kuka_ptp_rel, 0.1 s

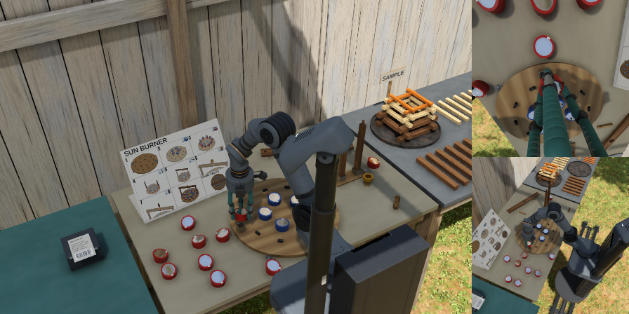R joints 8 -25 25 117 -11 42 -117, 530 71 91, 1 1 -100, 85 53 1, 52. Torso joints 749. Base. Camera -670 672 1409, 71 -35 -62, -47 -88 -4

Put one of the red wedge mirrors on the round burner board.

PTP_REL {A1 1.98, A2 -1.38, A3 -2.56, A4 5.22, A5 0.83, A6 -3.17, A7 -2.84}
GRIP(46.5)
